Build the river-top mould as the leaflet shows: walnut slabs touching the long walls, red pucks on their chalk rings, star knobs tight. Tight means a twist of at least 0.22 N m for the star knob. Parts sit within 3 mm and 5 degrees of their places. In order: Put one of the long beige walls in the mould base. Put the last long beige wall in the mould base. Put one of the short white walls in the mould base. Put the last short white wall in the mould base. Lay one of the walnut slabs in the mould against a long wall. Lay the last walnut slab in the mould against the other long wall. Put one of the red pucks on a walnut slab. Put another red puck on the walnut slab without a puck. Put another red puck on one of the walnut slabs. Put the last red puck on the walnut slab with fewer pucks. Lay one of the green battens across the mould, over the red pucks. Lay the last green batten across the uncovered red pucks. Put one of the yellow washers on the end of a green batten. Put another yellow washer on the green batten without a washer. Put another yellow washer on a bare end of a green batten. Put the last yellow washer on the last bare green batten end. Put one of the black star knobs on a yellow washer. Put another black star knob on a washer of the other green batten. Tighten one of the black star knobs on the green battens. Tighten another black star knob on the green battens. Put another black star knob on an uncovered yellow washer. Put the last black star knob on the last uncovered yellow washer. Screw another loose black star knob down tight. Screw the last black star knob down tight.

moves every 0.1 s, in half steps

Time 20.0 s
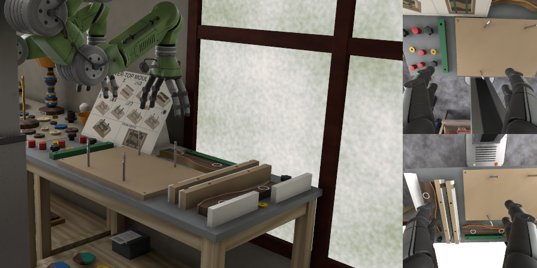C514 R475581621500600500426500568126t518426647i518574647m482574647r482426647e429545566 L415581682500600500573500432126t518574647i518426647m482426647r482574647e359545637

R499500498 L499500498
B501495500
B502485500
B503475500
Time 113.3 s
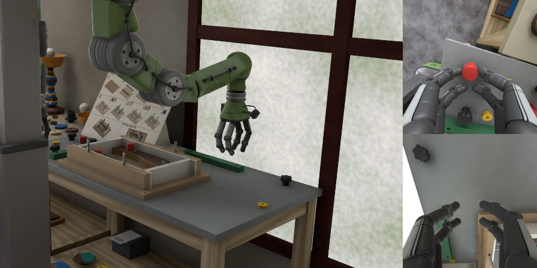C514 R528615645500600500432500427036t518474646i518526647m482526646r482474646e475559589 L351638720501600500547500589023t518519646i518481646m482490644r482511644e372567646

L499480498t500489497
L501466497
L505456496
L517438495500506500500
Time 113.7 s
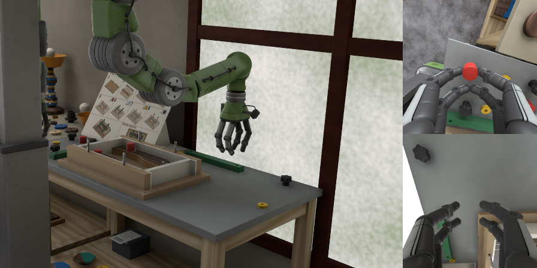C514 R528615645500600500432500427036t518474646i518526647m482526646r482474646e475559589 L351632720501600500546500589023t518519647i518481647m482494643r482508643e372565646

L535430490500512500500
L564434486500522500500
L587450481500530500500
L614468476500538500500
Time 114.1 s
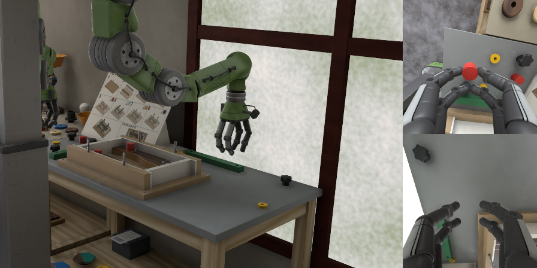C514 R528615645500600500432500427036t518474646i518526647m482526646r482474646e475559589 L363619718500600501558500581023t518519647i518481647m482494643r482508643e375563641

L629482472500544500500
L637490470499548498500
L638492468499548498500
L637492464499548498500
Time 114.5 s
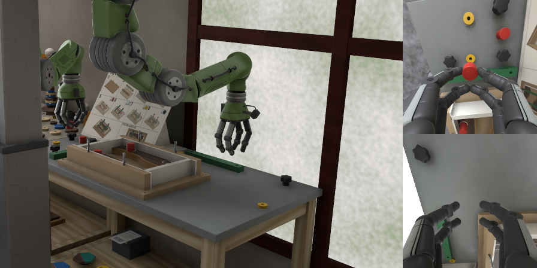C514 R528615645500600500432500427036t518474646i518526647m482526646r482474646e475559589 L390616712499600501581500558023t518519647i518481647m482494643r482508643e378562636

L634492459499550498500
L634490452499552498500
L633490444499552498500
L627490436499554498500
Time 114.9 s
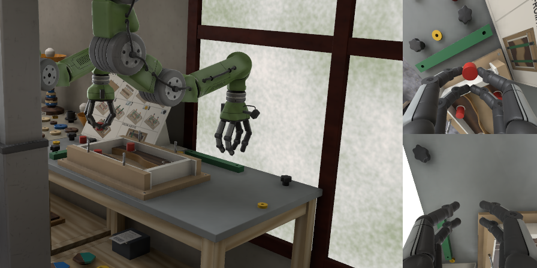C514 R528615645500600500432500427036t518474646i518526647m482526646r482474646e475559589 L417615703499600501596501526023t518519647i518481647m482494643r482508643e381561635

L624490428498554496500
L619490422498556496500
L614490415499556498500
L609490409499556498500
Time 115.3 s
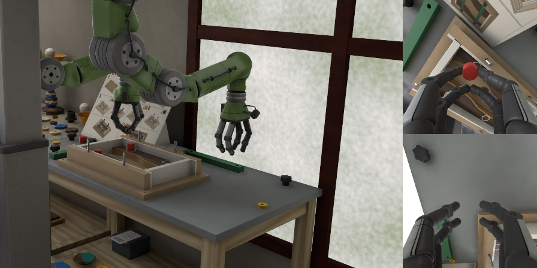C514 R528615645500600500432500427036t518474646i518526647m482526646r482474646e475559589 L442613687499600501599501487023t518519647i518481647m482494643r482508643e385560636

L602490403499556498500
L597490401498556496500
L591494401499554498500
L580504412497546499500
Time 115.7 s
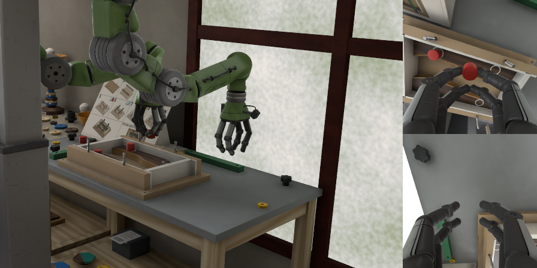C514 R528615645500600500432500427036t518474646i518526647m482526646r482474646e475559589 L462611668499600501587501451023t518519647i518481647m482494643r482508643e393559635

L567520428497538499500
L546544450499528498500
L529558466499518498500
L514558481499510498500
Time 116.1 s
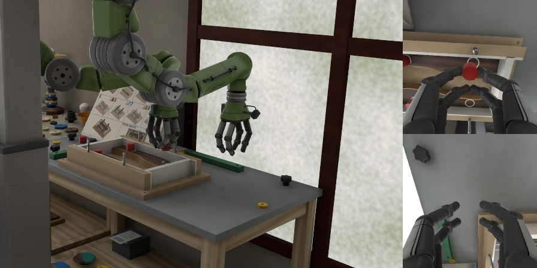C514 R528615645500600500432500427036t518474646i518526647m482526646r482474646e475559589 L473619656499600501575501433023t518519647i518481647m482494643r482508643e399561635

L506542493
L499524498
hold
L498500501499500498500
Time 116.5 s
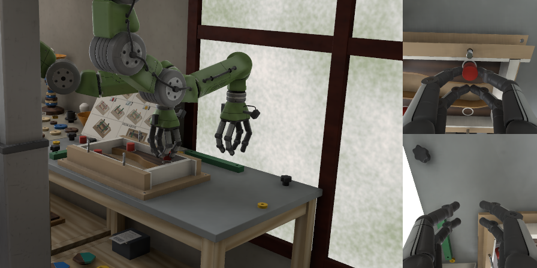C514 R528615645500600500432500427036t518474646i518526647m482526646r482474646e475559589 L473625655500600500573501432023t518519647i518481647m482494643r482508643e399563634

hold
L499500498
L497504499
L496506500499500498500
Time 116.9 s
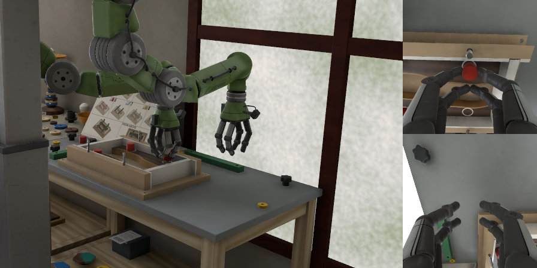C514 R528615645500600500432500427036t518474646i518526647m482526646r482474646e475559589 L474625655500600500573500432023t518519647i518481647m482494643r482508643e399563634

L496510500
L497512499t500492497i500511496m500501499
Lt500497499i500504499m500501500r500499500
Lt500501500i500499500m500499500r500501500
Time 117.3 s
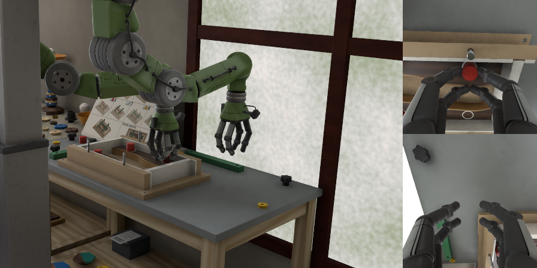C514 R528615645500600500432500427036t518474646i518526647m482526646r482474646e475559589 L473627655501600500573499432023t518519647i518480647m482494643r482508643e399563634

Lt500501500i500499500m500498500r500502500
L497496499t500502500i500499500m500498500r500502500
L497476499t500502500i500498500m500497500r500503500
L498452501t500505500i500495500m500492501r500509501
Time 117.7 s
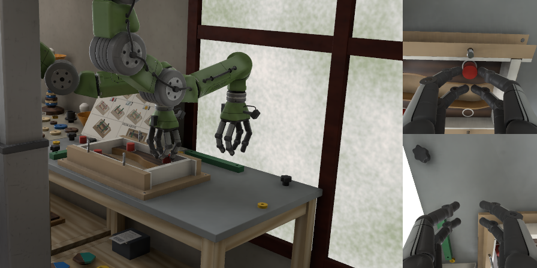C514 R528615645500600500432500427036t518474646i518526647m482526646r482474646e475559589 L473624655501600500573499432029t518522647i518478647m482491643r482511643e398563634

L494428502501496502500m500487503r500511503
L490418506501490502500t500502500i500498500m500488503r500511503
L479428522501474502500m500491502r500508502
L462448540498456501500m500495501
